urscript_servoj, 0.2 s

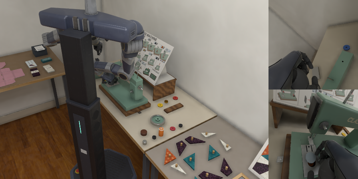R joints -46 33 -46 52 -9 -100 149, 347 120 848, 23 13 -97, 48 -88 0, 29, tips 16 16 107, 16 77 108, 7 43 74, -10 40 66, -21 39 60. L joints 69 61 -101 101 27 -67 64, 502 302 991, 0 0 -100, -94 -34 0, 12, tips 17 -28 106, 18 -66 108, 6 -44 74, -10 -40 66, -22 -39 59. Torso joints 730. Base. Camera -1010 -775 1879, 74 37 -56, 46 -89 1
servoj([-0.8078, 0.5762, -0.7979, 0.9096, -0.1596, -1.7509, 2.5946]) # right
rq_move(178) # right
set_thumb([0.016, 0.016, 0.107]) # right
set_index([0.016, 0.077, 0.108]) # right
set_middle([0.007, 0.043, 0.074]) # right
set_ring([-0.010, 0.040, 0.066]) # right
set_little([-0.021, 0.039, 0.060]) # right
servoj([1.2114, 1.0706, -1.7610, 1.7684, 0.4691, -1.1674, 1.1099]) # left
rq_move(224) # left
set_thumb([0.017, -0.028, 0.106]) # left
set_index([0.018, -0.066, 0.108]) # left
set_middle([0.006, -0.044, 0.074]) # left
set_ring([-0.010, -0.040, 0.066]) # left
set_little([-0.022, -0.039, 0.059]) # left
set_torso([0.730])
set_base([0.000, 0.000, 0.0000])

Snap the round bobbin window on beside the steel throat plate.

servoj([-0.8454, 0.6260, -0.7358, 0.8159, -0.1221, -1.7720, 2.6856]) # right
rq_move(179) # right
set_thumb([0.015, 0.017, 0.107]) # right
set_index([0.016, 0.078, 0.108]) # right
set_middle([0.007, 0.043, 0.073]) # right
set_ring([-0.010, 0.041, 0.065]) # right
set_little([-0.021, 0.039, 0.059]) # right
set_thumb([0.018, -0.028, 0.107]) # left
set_middle([0.006, -0.044, 0.075]) # left
set_little([-0.021, -0.040, 0.059]) # left
set_base([0.000, 0.000, -0.0006])
